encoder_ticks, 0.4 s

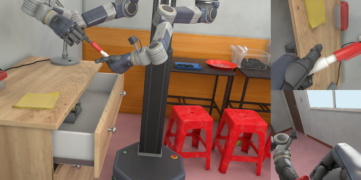R joints 48 78 -48 40 114 -99 -22, 562 -307 1184, -34 68 -66, 84 53 12, 0, tips 24 46 83, 17 50 125, 6 44 76, -10 40 71, -22 39 64. L joints -44 84 116 36 138 95 -158, 466 -246 1106, -74 -66 11, -38 55 74, 0, tips 65 -96 79, 22 -42 58, 5 -43 53, -12 -42 50, -29 -43 49. Torso joints 666. Camera 1514 -71 1371, -93 -4 -36, -7 100 6
2599,2930,1497,2509,3339,921,1803,0,24,46,83,17,50,125,6,44,76,-10,40,71,-22,39,64,1550,3009,3368,2462,3614,3126,245,0,65,-96,79,22,-42,58,5,-43,53,-12,-42,50,-29,-43,49,666

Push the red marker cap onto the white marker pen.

2623,2905,1497,2573,3331,942,1820,0,22,44,82,17,48,124,6,43,75,-10,40,66,-22,39,60,1549,3010,3368,2463,3614,3126,245,0,65,-95,80,22,-43,57,5,-45,53,-12,-43,49,-29,-44,49,666
